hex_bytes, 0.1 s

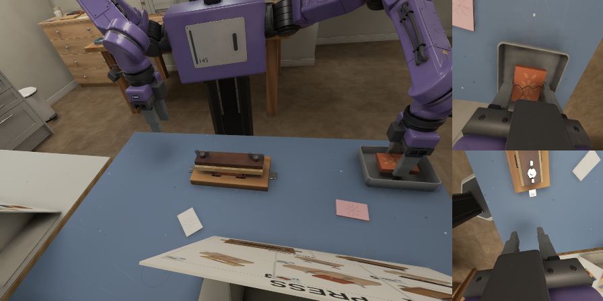R -232 346 500, 0 100 0, -21 0 -98, 40. L 369 469 385, 0 100 0, 22 0 97, 55. Base. Camera 508, -10 69 72, 99 14 0

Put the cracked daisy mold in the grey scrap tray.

80080080080080080092F80880184780080080084F800800800
